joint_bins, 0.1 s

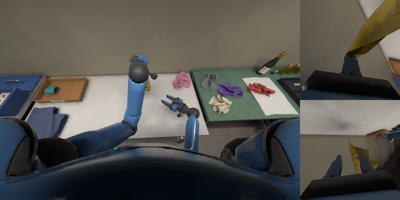R joints 12 -15 115 64 -64 -69, 484 -118 204, 66 69 -31, -72 69 0, 50. L joints -31 25 133 -33 -99 55, 571 63 485, 89 9 -45, -38 70 -60, 2. Torso joints 752. Base. Head 0 60. Camera 97 0 861, 50 0 -87, 0 -100 0

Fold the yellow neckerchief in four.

128 128 128 128 128 128 136 127 129 127 125 127 138 1 128 128 128 128 128 128
